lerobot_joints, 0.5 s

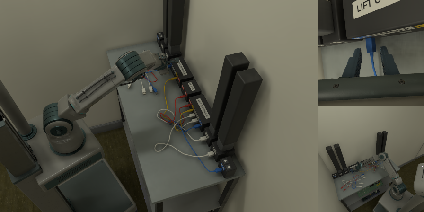R joints 21 55 40 94 -81 7 101, 734 143 50, 57 37 -74, -27 -76 -59, 33. Torso joints 545. Base. Camera -1 -788 1168, 37 50 -78, 81 -59 0
{"j1.pos": 20.7, "j2.pos": 55.0, "j3.pos": 39.9, "j4.pos": 94.4, "j5.pos": -81.0, "j6.pos": 6.7, "j7.pos": 100.8, "grip.pos": 30, "t1.pos": 544.9, "forward.pos": 0.0, "left.pos": 0.0, "turn_left.pos": 0.0}

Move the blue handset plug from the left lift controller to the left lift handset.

{"j1.pos": 20.2, "j2.pos": 58.3, "j3.pos": 40.9, "j4.pos": 91.3, "j5.pos": -79.9, "j6.pos": 7.9, "j7.pos": 97.5, "grip.pos": 26, "t1.pos": 544.6, "forward.pos": 0.0, "left.pos": 0.0, "turn_left.pos": 0.0}
